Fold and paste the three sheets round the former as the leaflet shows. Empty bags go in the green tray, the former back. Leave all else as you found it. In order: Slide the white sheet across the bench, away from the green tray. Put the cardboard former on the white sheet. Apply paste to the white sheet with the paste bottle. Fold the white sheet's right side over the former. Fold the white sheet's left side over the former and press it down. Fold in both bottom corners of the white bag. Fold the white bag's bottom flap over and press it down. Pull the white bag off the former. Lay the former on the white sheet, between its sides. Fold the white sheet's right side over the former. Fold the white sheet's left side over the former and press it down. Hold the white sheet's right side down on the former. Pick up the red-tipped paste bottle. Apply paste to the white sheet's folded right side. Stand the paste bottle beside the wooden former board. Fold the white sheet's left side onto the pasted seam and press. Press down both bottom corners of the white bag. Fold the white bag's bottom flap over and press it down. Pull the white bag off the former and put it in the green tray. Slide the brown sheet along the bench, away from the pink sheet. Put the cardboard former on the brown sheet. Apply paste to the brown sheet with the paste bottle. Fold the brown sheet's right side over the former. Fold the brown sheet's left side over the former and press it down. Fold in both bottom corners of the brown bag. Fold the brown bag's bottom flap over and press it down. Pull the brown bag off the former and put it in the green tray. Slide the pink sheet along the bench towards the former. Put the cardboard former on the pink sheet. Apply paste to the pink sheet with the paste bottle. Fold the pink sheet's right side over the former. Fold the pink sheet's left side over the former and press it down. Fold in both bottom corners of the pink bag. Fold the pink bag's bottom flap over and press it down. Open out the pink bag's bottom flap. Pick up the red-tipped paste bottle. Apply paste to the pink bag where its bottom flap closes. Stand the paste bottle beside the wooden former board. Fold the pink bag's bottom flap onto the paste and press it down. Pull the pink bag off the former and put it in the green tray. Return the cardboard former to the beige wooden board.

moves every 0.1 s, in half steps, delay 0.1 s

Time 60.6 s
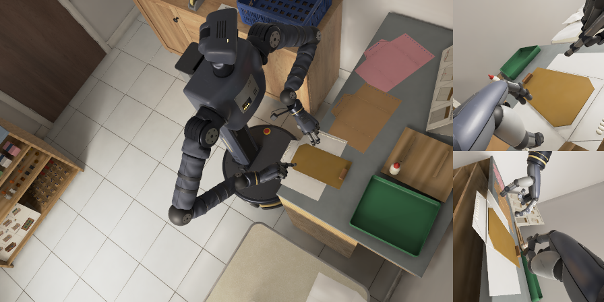C564 R459896376568571480570446547000t533578595i528607624m506540564r490538558l478537554e362829327 L492895420515597479445526579063t515492625i524414626m506415625r490460566l479461560e503853525

R433496487540536505500
R439494487538532501500
R447492489533530501500e472478506
R454490490527526500500e476482508
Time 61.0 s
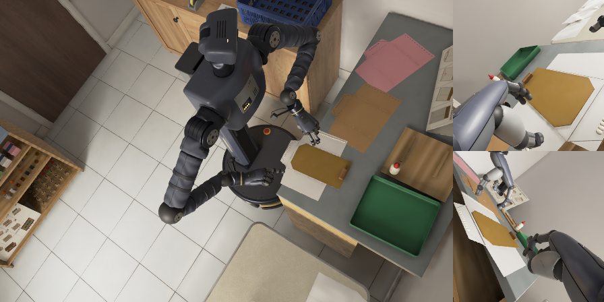C564 R446895373562577485578439515000t533578595i528607624m506540564r490538558l478537554e357824328 L492895420515597479445526579063t515492625i524414626m506415625r490460566l479461560e503853525

R461490489523522498500
R469492491519518498500
R474494494514514498500
R482494496512510499500
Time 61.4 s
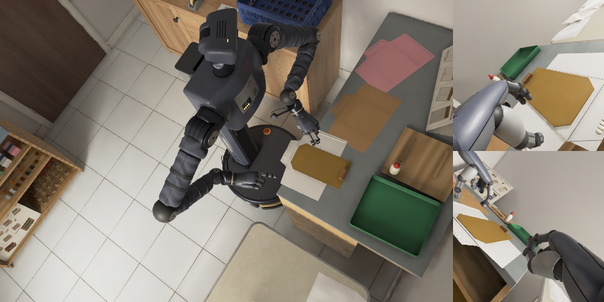C564 R438893371561579488578438492000t533578595i528607624m506540564r490538558l478537554e353820328 L492895420515597479445526579063t515492625i524414626m506415625r490460566l479461560e503853525

R489496499507506499500
R496498500
hold
hold
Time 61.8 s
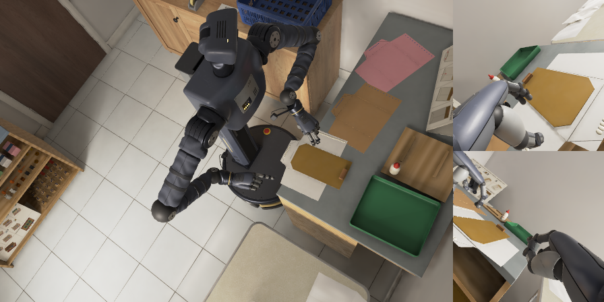C564 R436892371561579489577438486000t533578595i528607624m506540564r490538558l478537554e352818329 L492895420515597479445526579063t515492625i524414626m506415625r490460566l479461560e503853525

R498516508
R496532516
R496542521
R496546522
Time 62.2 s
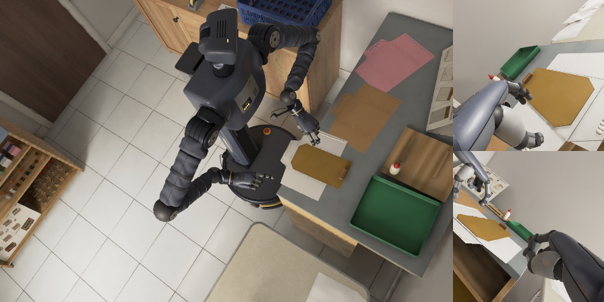C564 R436898374561579489577438486000t533578595i528607624m506540564r490538558l478537554e353824331 L492895420515597479445526579063t515492625i524414626m506415625r490460566l479461560e503853525

R494544521
R496536518
R499522511
hold
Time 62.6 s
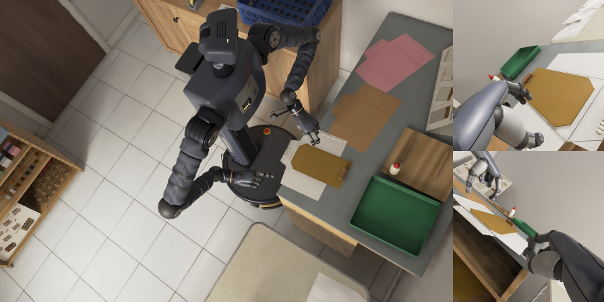C564 R435906377561578489577438486000t533578595i528607624m506540564r490538558l478537554e353831334 L492895420515597479445526579063t515492625i524414626m506415625r490460566l479461560e503853525

R500500500
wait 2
Lt516492501i500490499m500496501r500500501
Lt544468493i501477495m500481501r500500517l500501504
Lt554444477i502457483m500458495r496473548l496493529
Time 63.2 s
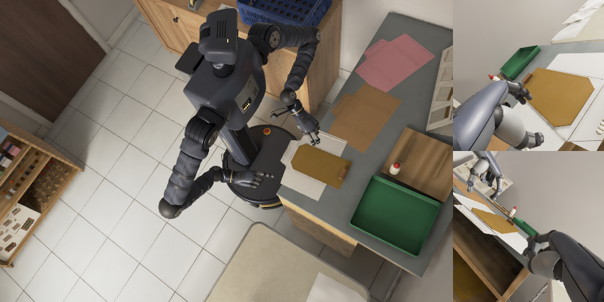C564 R435906377561579489577438486000t533578595i528607624m506540564r490538558l478537554e353831334 L492895420515597479445526579063t524488626i524409625m506412626r490460567l479461560e503853525

Lt537429459i502457477m499448485r492421546l488459544
Lt500433455i501470481m498459482r493402515l478424525
Lt486457469i500488490m498479486r496423484l484426497
Lt487480486i500493493m499490491r500475488l494460486
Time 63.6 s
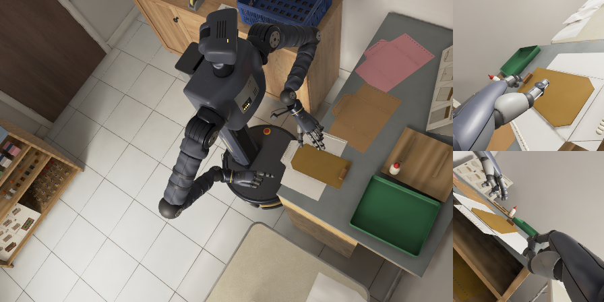C564 R435906377561579489577438486000t533578595i528607624m506540564r490538558l478537554e353831334 L492895420515597479445526579035t568409582i526362603m505356611r483375614l461406604e503853525

Lt493495497i501500500m500503502r501497497l499491493
Lt494506509i502511510m500550519r502529516l501508506
Lt489515516i503519516m501598499r505577506l508545513
Lt481520517i502522516m501595457r507596467l517575489
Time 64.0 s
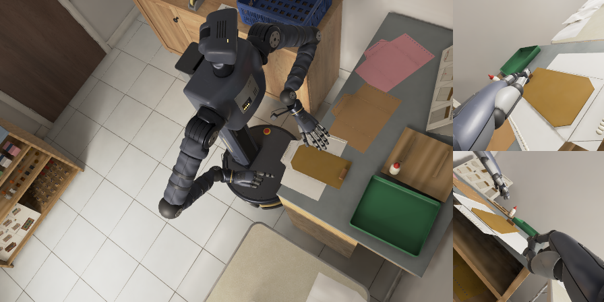C564 R435906377561579489577438486000t533578595i528607624m506540564r490538558l478537554e353831334 L492895420515597479445526579012t555401580i528366607m504382624r484379615l460389595e503853525

Lt479517510i501515509m500556442r505567441l517566459
Lt485507503i500511506m500514462r502523449l514532454
Lt494504501i500508504l505505474
Lt499503501m500500493l500500491
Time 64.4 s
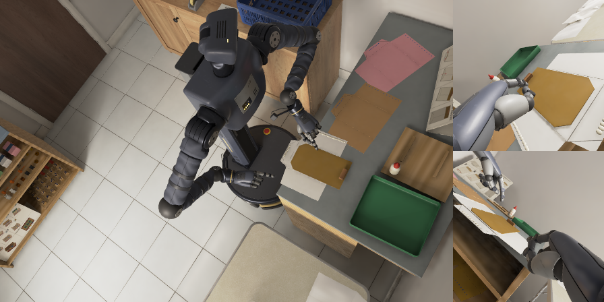C564 R435906377561579489577438486000t533578595i528607624m506540564r490538558l478537554e353831334 L492895420515597479445526579000t534419594i529384619m505461571r490463565l478463564e503853525

R499504502 L500504500m500499495r500500498
R502520510 L500524500r500499498l500499497
R504538518 L500546500
R507556517 L500560500t499500500
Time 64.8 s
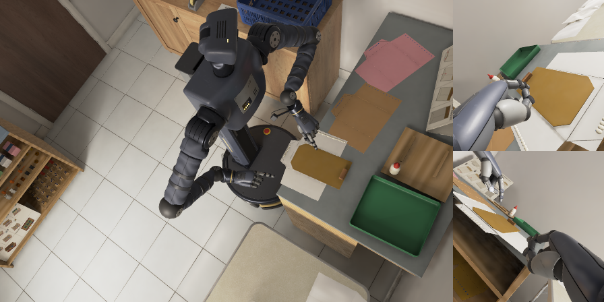C564 R435909379561579489577438486000t533578595i528607624m506540564r490538558l478537554e354835336 L492899420515597479445526579000t533422594i529390622m505460564r490462559l478463555e502854525

R510566512 L500562500
R515562501 L499552502
R521550493 L500538500e496506496
R529530488 L500524500
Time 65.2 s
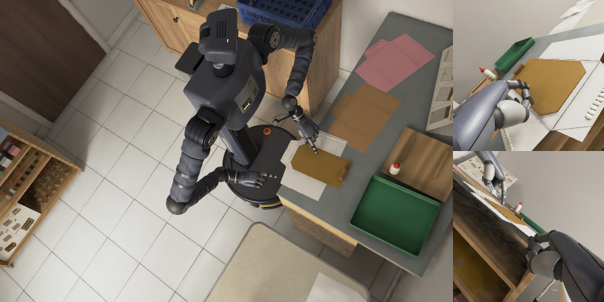C564 R437921381561578489577438486000t533578595i528607624m506540564r490538558l478537554e357843341 L492910420515597479445526580000t532422595i529390622m505460564r490462558l478462554e499856525

R531510487 L500514500
R526490488 Li500501500
R518472491 L502508501i500503500
R512460495
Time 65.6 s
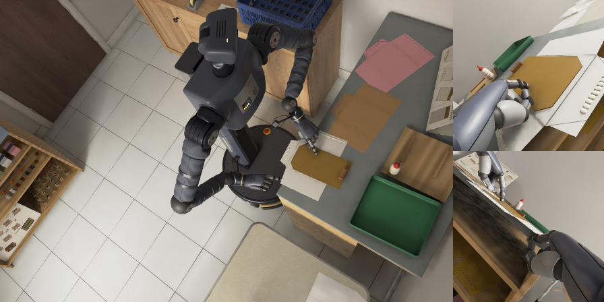C564 R443924378561578489577438486000t533578595i528607624m506540564r490538558l478537554e360846341 L492913420515596478445527579000t532422595i529387621m505460564r490462558l478462554e499856525

R508456502
R511452510499500502500i500503498
R513450518500500504500i500503498
R518452527502498510500i501504497
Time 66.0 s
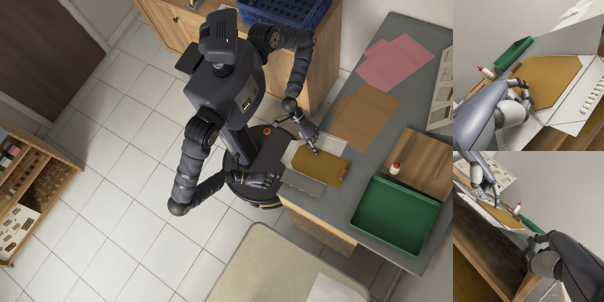C564 R446915378560579489578439487000t533578595i528607624m506540564r490538558l478537554e358841338 L492913420515596477445527579000t532422595i529387620m505460564r490462558l478462554e499856525

R522456531504498515500i501504497
R532464534504496522500i501505497 Li499504502
R541474534505494530500i501504498
R546490528504494531500e543524495 Li499505503
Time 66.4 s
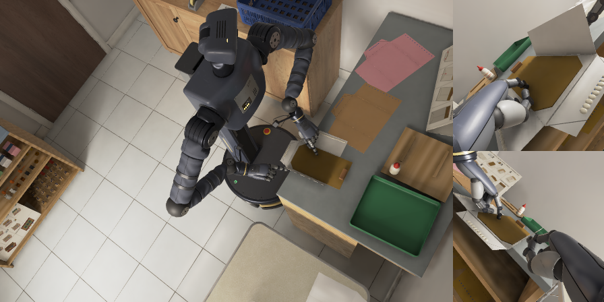C564 R450906385550586492585449487000t533578595i528606624m506540564r490538558l478537554e358840337 L492913420515596477445527579000t532422595i529387620m505460564r490462558l478462554e499856525

R547506522504494531500
R542522514504494531500i500504498 Li500507503
R531530509504494527500
R518530504503496517500
